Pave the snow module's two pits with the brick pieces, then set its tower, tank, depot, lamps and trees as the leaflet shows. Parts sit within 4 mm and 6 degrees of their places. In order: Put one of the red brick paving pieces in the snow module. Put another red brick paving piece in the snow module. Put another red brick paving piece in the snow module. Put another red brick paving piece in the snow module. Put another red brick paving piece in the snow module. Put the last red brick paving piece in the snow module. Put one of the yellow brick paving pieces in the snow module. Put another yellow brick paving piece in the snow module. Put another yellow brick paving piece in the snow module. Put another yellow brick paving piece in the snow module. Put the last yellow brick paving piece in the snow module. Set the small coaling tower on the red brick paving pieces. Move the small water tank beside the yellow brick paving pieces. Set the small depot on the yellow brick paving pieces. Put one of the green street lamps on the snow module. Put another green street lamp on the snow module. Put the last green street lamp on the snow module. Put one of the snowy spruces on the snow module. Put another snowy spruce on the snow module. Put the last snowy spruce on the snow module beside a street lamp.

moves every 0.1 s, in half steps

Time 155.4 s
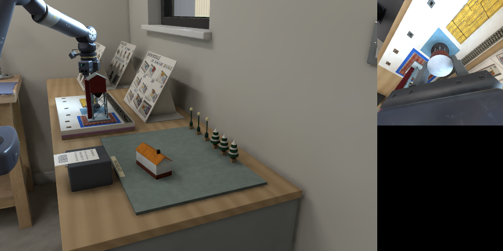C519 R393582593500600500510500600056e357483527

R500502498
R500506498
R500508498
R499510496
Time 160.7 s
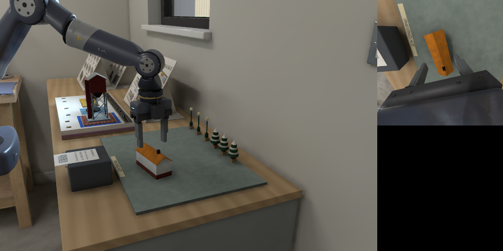C519 R475592465500600500581500558068e399496473

hold
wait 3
R496498503
hold
hold
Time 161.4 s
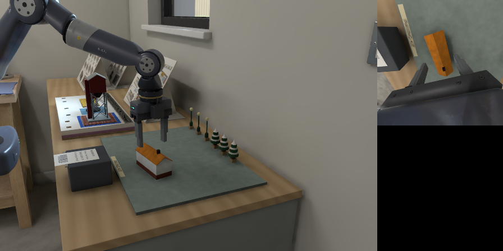C519 R475592465500600500581500558068e399496473

hold
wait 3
R498514500500500500497
R500532500
R500542500
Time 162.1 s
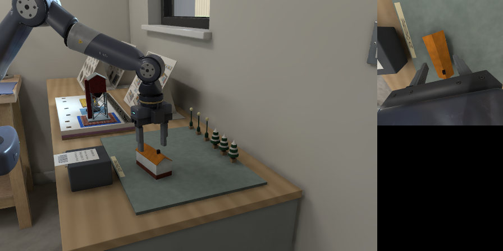C519 R475597465499600500581500558065e400497473

R500542500
R500540500
R500534500
R498522500500500498500
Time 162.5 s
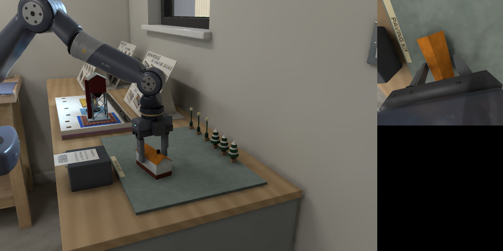C519 R475605465500600500581500558065e403501473

R498514500
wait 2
R498498500
hold
R498498500500500500480
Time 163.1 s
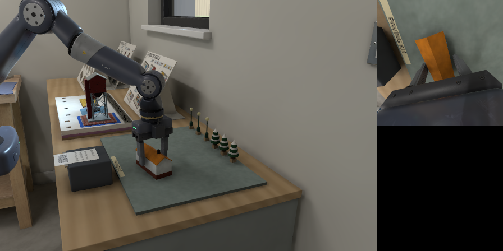C519 R475606465500600500581500558065e404502473

R498498498
hold
hold
hold
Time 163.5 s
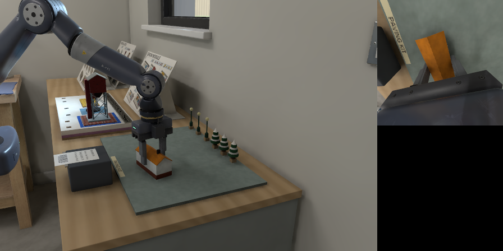C519 R475606465500600500581500558051e404502473

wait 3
R496482503
R494466509500498500500
R484454536500494500500
R476452566500488500500
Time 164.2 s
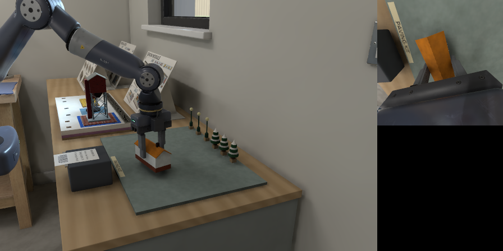C519 R474602467500600500581500559051e401498475

R470454589500478500500
R464458602500468500500
R463464607500462500500
R466468608500460500500
